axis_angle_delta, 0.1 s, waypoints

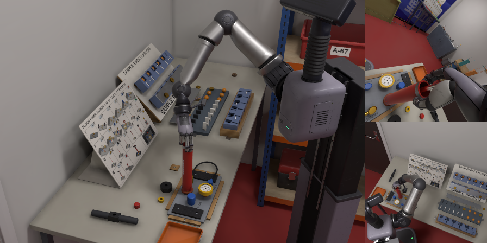R 430 -131 232, 1 0 -100, 17 98 0, 36, tips 12 14 104, 20 64 105, 5 63 105, -8 34 55. Base. Camera 814 1074 1126, -25 -81 -53, -96 29 0

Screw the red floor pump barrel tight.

position: -0.1 -0.1 0.0; rotation: 0.02 0.03 1.00 4.7; gripper: 1.9; thumb: 0.0 0.4 0.0; index: 0.0 -0.5 0.0; middle: 0.0 -0.5 0.0; ring: 0.0 0.1 0.0
base: 0.0 0.0 0.0
